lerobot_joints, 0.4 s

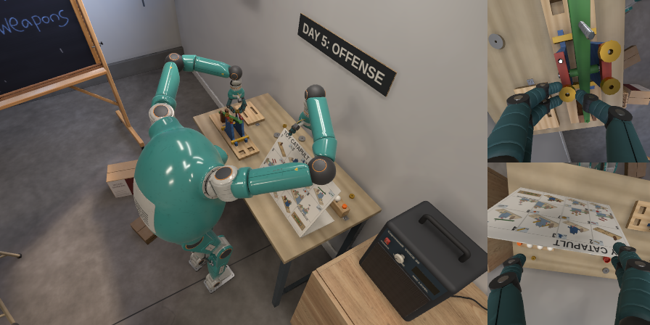R joints 110 73 -66 98 111 -106 -36, 453 -239 339, 0 0 -100, 0 100 0, 126, tips 0 -75 146, 12 74 147, -12 74 147. L joints 107 75 -92 101 -76 78 -160, 487 269 178, 1 -1 -100, -90 44 -1, 18, tips 0 18 145, 12 -17 146, -12 -16 146. Torso joints 463. Base. Camera -309 -760 1204, 42 51 -75, 77 -64 -1
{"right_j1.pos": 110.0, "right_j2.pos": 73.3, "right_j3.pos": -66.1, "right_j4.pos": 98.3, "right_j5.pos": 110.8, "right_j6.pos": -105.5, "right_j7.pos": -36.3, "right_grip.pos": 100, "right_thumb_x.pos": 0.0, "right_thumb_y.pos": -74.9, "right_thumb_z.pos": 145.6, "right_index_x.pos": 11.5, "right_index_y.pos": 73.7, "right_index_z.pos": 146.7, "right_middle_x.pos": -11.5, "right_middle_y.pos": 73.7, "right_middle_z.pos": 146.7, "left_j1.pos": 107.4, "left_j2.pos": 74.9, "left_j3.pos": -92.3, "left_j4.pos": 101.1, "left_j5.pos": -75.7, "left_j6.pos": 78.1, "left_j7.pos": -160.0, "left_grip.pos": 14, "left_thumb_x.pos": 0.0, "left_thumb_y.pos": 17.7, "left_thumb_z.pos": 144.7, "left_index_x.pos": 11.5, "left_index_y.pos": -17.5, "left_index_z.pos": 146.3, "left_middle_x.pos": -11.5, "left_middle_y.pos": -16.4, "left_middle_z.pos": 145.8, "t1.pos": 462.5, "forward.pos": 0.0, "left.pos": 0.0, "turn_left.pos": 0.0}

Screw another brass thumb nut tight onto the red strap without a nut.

{"right_j1.pos": 110.0, "right_j2.pos": 73.3, "right_j3.pos": -66.1, "right_j4.pos": 98.3, "right_j5.pos": 110.7, "right_j6.pos": -105.5, "right_j7.pos": -36.3, "right_grip.pos": 100, "right_thumb_x.pos": 0.0, "right_thumb_y.pos": -74.9, "right_thumb_z.pos": 145.6, "right_index_x.pos": 11.5, "right_index_y.pos": 73.6, "right_index_z.pos": 146.8, "right_middle_x.pos": -11.5, "right_middle_y.pos": 73.6, "right_middle_z.pos": 146.8, "left_j1.pos": 107.7, "left_j2.pos": 74.8, "left_j3.pos": -92.6, "left_j4.pos": 101.2, "left_j5.pos": -75.8, "left_j6.pos": 77.9, "left_j7.pos": -145.3, "left_grip.pos": 14, "left_thumb_x.pos": 0.0, "left_thumb_y.pos": 18.7, "left_thumb_z.pos": 144.8, "left_index_x.pos": 11.5, "left_index_y.pos": -18.5, "left_index_z.pos": 146.3, "left_middle_x.pos": -11.5, "left_middle_y.pos": -17.4, "left_middle_z.pos": 145.7, "t1.pos": 462.5, "forward.pos": -0.1, "left.pos": 0.1, "turn_left.pos": 0.0}
